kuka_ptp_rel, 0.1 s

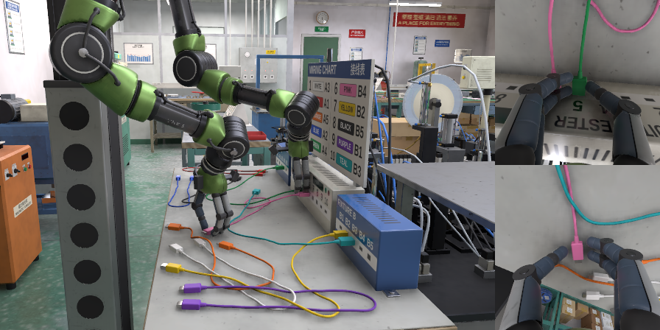R joints -19 -29 95 37 -85 59, 175 -118 17, 0 0 -100, 65 -76 0, 28, tips 0 -23 145, 12 22 147, -12 22 147. L joints -33 6 73 -32 -97 -56, 435 51 60, 5 -7 -100, 3 100 -7, 18, tips 0 20 145, 12 -15 147, -12 -15 147. Torso joints 816. Base. Camera 145 -1083 383, 12 97 -22, 99 -12 0

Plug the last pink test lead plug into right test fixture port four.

L: GRIP(14.2)
L: SET_thumb({thumb_x 0.0, thumb_y -1.5, thumb_z -0.1})
